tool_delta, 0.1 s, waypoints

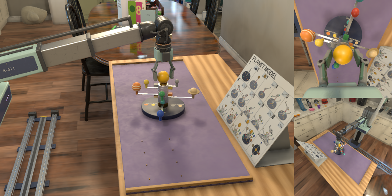R 60 648 1425, 0 100 0, 97 0 25, 62. Camera 819, -1 47 88, 100 2 0

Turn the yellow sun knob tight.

R500500500500500428500
